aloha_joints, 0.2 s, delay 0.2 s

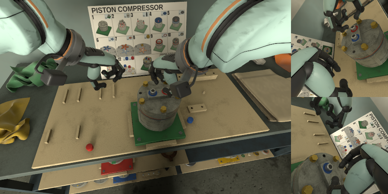R joints 140 66 -103 130 99 -57 82, 439 -45 206, 0 1 -100, 83 56 1, 11, tips 14 23 90, 15 56 91, 5 37 62. L joints 98 71 -57 125 113 -78 52, 453 88 206, -1 0 -100, -62 79 1, 10, tips 14 -23 90, 15 -55 91, 5 -37 62. Torso joints 155. Base. Head -1 37. Camera 206 0 460, 63 -1 -78, -2 -100 1
[1.704, 1.240, -0.988, 2.188, 1.975, -1.367, 0.902, 0.12, 0.014, -0.023, 0.090, 0.015, -0.055, 0.091, 0.005, -0.037, 0.062, 2.449, 1.150, -1.795, 2.273, 1.735, -0.996, 1.426, 0.14, 0.014, 0.023, 0.090, 0.015, 0.056, 0.091, 0.005, 0.037, 0.062, 0.155, 0.000, 0.000, 0.000, -0.017, 0.646]

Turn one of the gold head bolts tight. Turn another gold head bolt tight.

[1.850, 0.949, -1.176, 2.054, 1.731, -1.479, 1.401, 0.13, 0.014, -0.024, 0.090, 0.014, -0.056, 0.092, 0.005, -0.037, 0.063, 2.373, 1.307, -1.833, 2.338, 1.668, -0.990, 1.355, 0.14, 0.014, 0.023, 0.090, 0.014, 0.056, 0.091, 0.005, 0.037, 0.062, 0.155, 0.000, 0.000, 0.000, -0.017, 0.645]
